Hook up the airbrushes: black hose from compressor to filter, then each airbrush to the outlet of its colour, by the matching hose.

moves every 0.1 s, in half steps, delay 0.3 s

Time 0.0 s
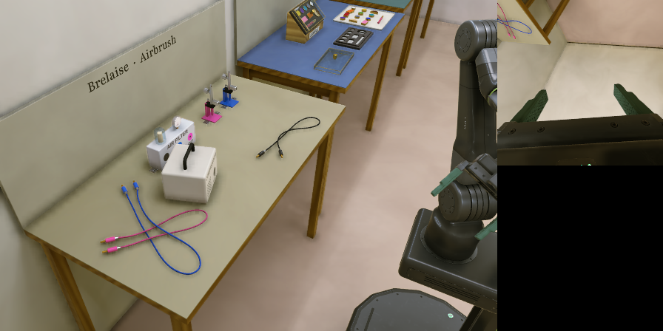C540 R609662403429562467566541437110e652613512

hold
B503501500
B510504500
B521507499
B532511498
B542514498
B549516498
B555518497
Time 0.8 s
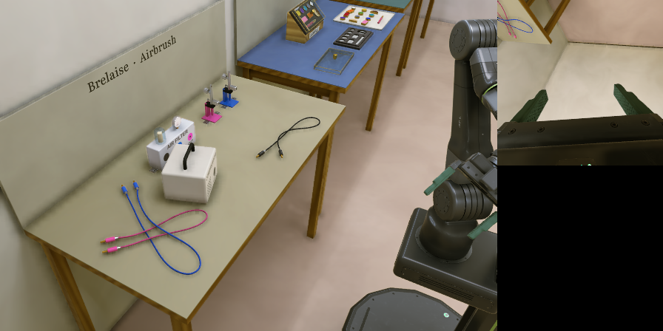C540 R601662405429562467565541437110e644613514

B560520497
B563522497
B564522497
B563521497
B561520497
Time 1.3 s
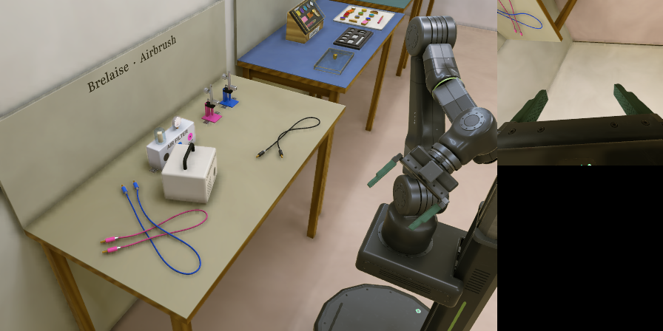C540 R569662411428562468565541436110e614613520

B557519497
B551517497
B543515498
B534512499
B525509499
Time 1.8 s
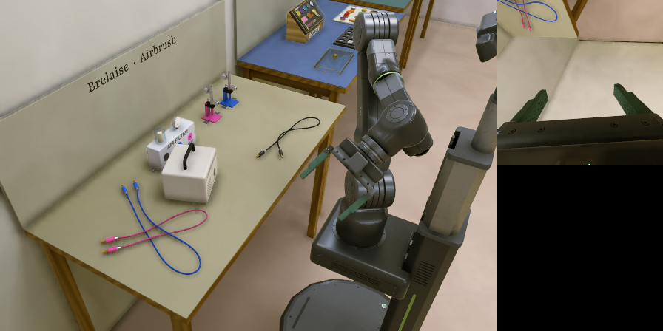C540 R536662418428562468564541435110e582613526

B514505499
hold
hold
hold
hold
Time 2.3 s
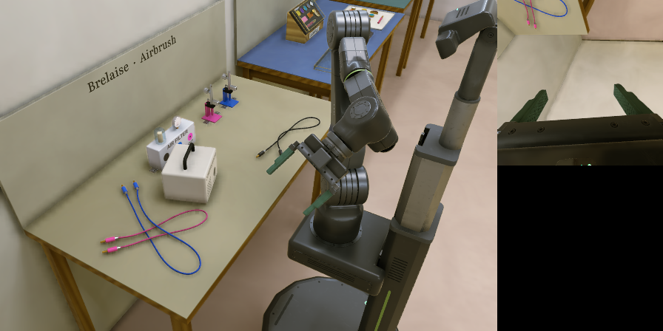C540 R523662420428562469564541435110e570613528

hold
R492508498501506497460
R485516492502510495460
R476526490503516494460
R468534492504522491460
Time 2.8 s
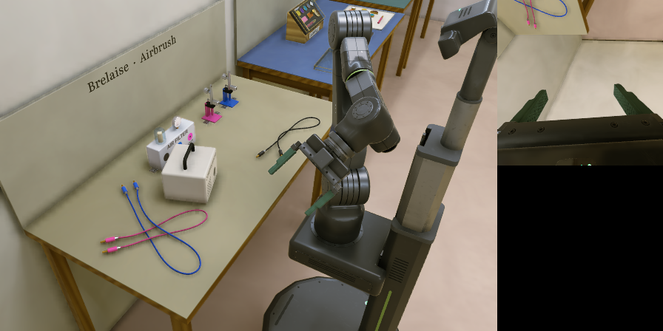C540 R524663420428563470563541434110e571612527

R461542496504526486460
R459544500503528485473
R464540506502526487500
R473532508501522490500
R484518509
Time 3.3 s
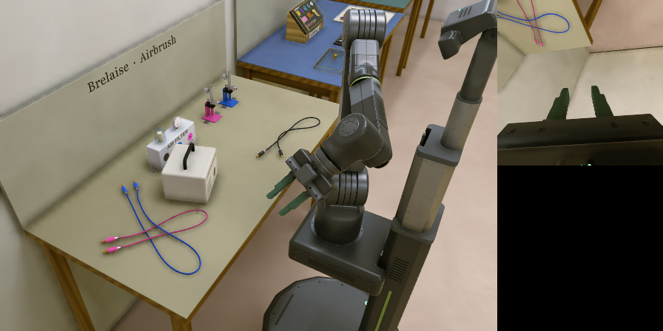C540 R515672419431571487553537424030e577606511

R493506504499504498500
hold
hold
R496506509499504498500
R489516517499510494500
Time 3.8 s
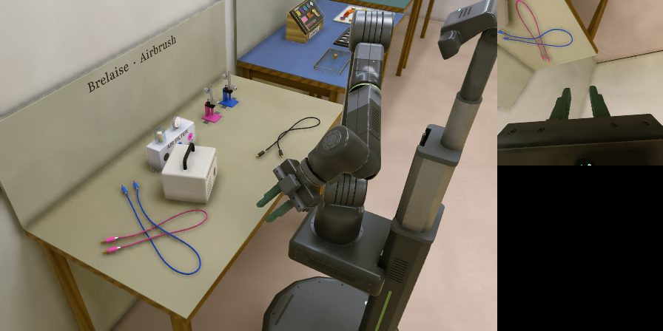C540 R511677420433574494546535419030e578605505

R481524528497516490500
R476528536496520489500
R473536551494524485500
R471540564493528483500
R471542573492532481500
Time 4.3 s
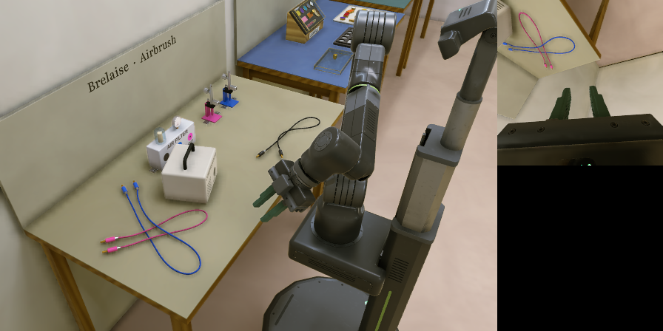C540 R508682425437578499539531413030e580605503

R474542578490532482500
R479542582489532483500
R481538586490534485500
R484536588490534485500
R490536590490534485500
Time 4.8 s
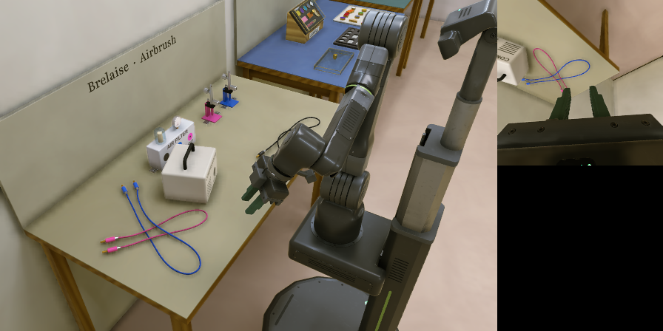C540 R501693444452588508518518403030e586605500

R495534591490534485500
R499532594489534488500
R505528597487534489500
R512524601488534491500
R518522600490536490500
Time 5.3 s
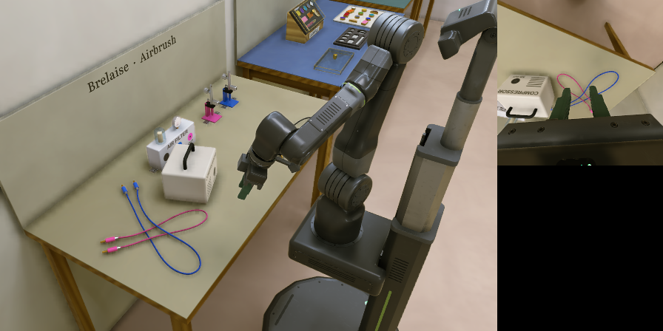C540 R498702468468594510488507401030e592604494

R522522599491536491500
R525520600491536491500
R529518598491536491500
R530518597490534490500
R533518598490534490500
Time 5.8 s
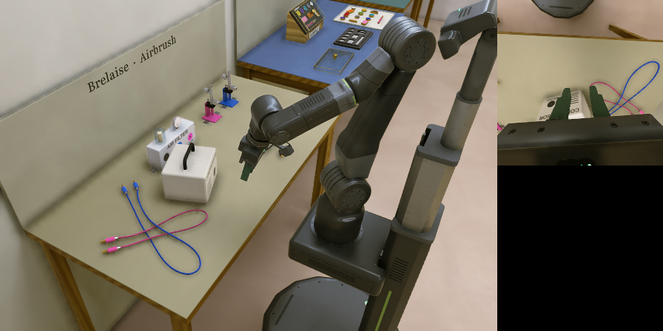C540 R503709494479597508457498410030e594604485

R533518598490536490500
R537516596489536488500
R538516595486534487500
R540518594486532487500
R541520592486532487500
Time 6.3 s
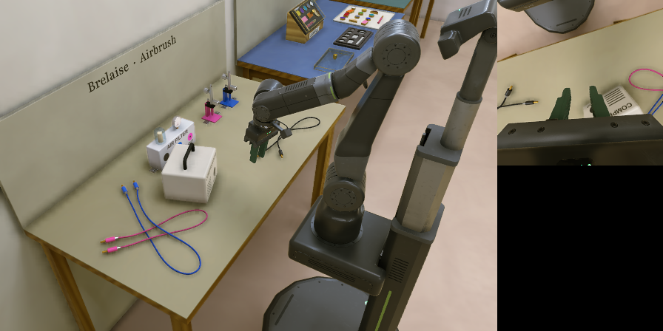C540 R512713520489599501430493429030e583603478

R541520592485532485500
R541524592483530486500
R540530590482530487500
R536538587481530485500
R534546584479528486500
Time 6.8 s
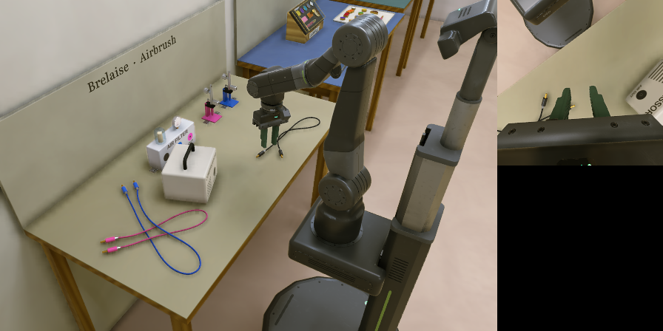C540 R523719544499599488412493454030e564603491

R531556579479526486500
R531560570482524487500
R525560555485520490500
R519554540490514494500
R512546523494508497500
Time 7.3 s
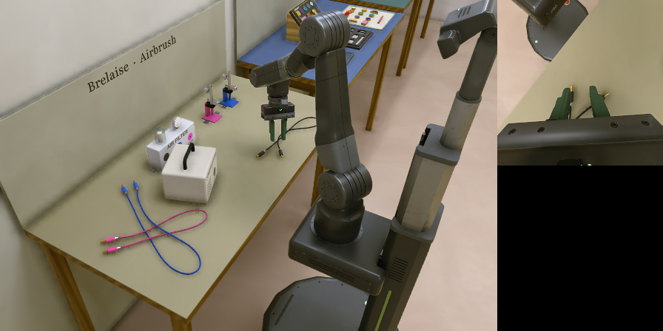C540 R532732566504595468402497479030e549612520

R507534510
R503518501
R501504497502502499500
hold
R501498497500500500500
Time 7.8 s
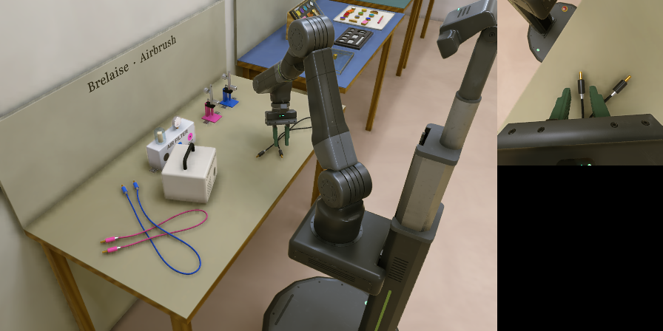C540 R535743572505592462401499486030e546620534

hold
R501500497
R500510491
R498522488500502500500
R498526488
R500526491
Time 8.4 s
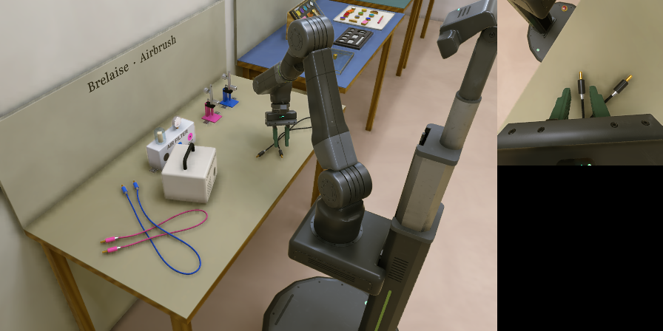C540 R535743572505592462401500487030e545620534

R500520496
R499514498
hold
R501502497
R501502497500500500470
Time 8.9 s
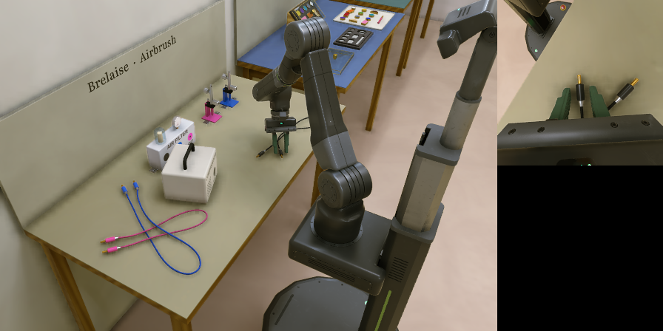C540 R534750570505592462401500488030e543622537

hold
hold
hold
hold
hold
hold
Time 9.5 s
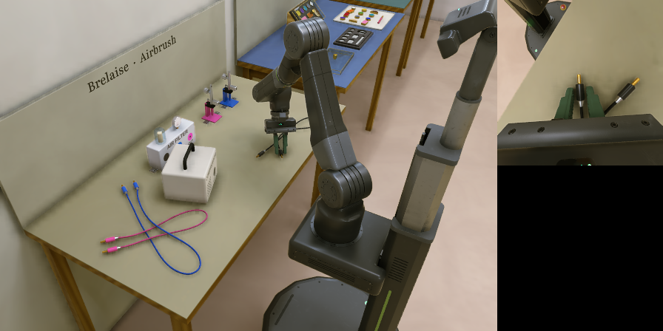C540 R534750570505592462401500488012e543622537

hold
R498488496
R497474495503504501500
R489464488508514502500
R479460477514526504500
R469466469519536506500
R464472463522544506500
R459478458522548506500
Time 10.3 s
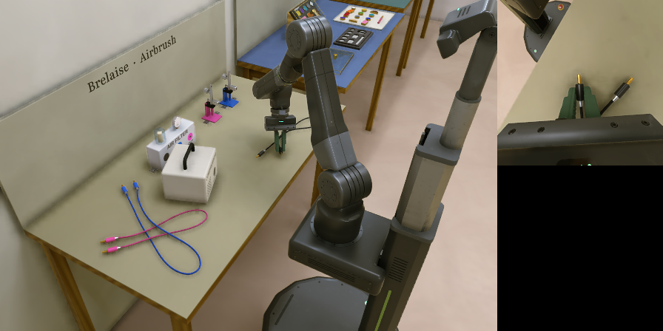C540 R532745569501594465400499495012e546617529

R456482458521552509500
R456486458518554508500
R457488455514554508500
R457488455510554510500
R460490456506556511500
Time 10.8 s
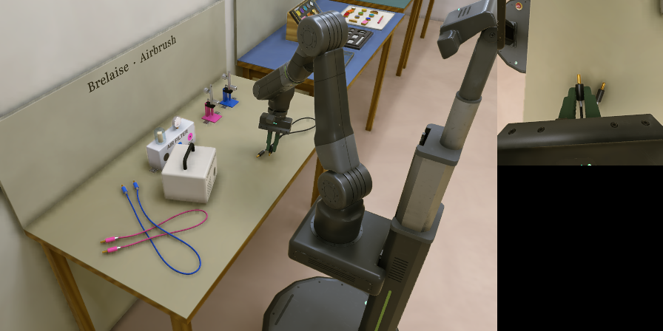C540 R522739559485598487407490536012e552608510

R462490455500556512500
R462490455495556512500
R462492455492556511500
R463492454488556511500
R464494456484554513500
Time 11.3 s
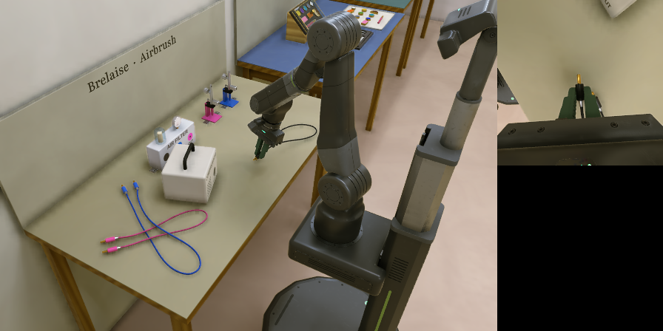C540 R511736547474597503438481576012e556605497

R465494457482552512500
R465494457482552512500
R466494459482550512500
R467498465482542510500
R470504473486534508500
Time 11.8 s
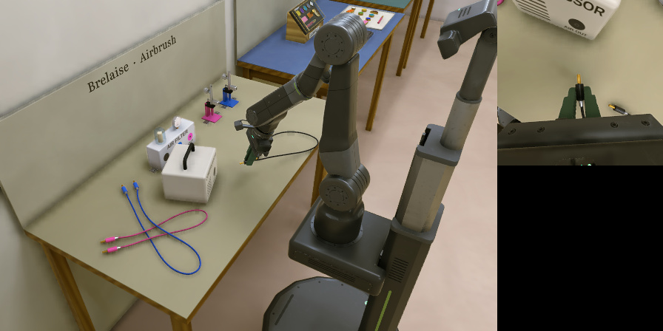C540 R501734536467594506484488598012e557604491

R471512484489522506500
R476516493495512503500
R486512499
hold
hold
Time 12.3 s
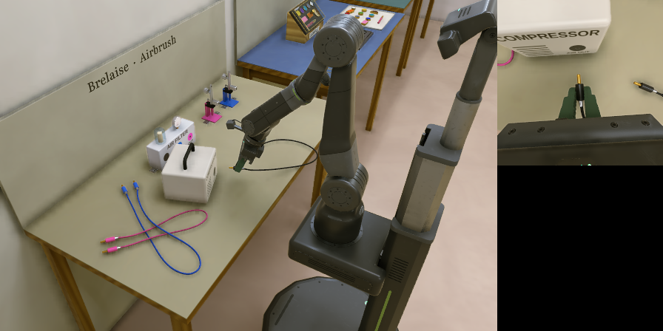C540 R493736529462592506516500599012e553604491

hold
R500500500
R498502501
R487508505500498500500
R476516506
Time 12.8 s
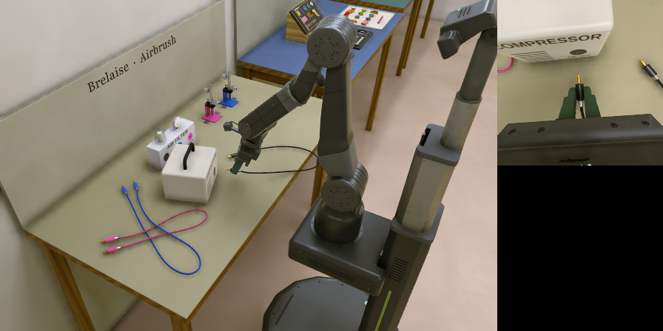C540 R491737528462592506517500599012e552605491

R472518506500498500500
R473514505
R478506505
R484502504
R488500502
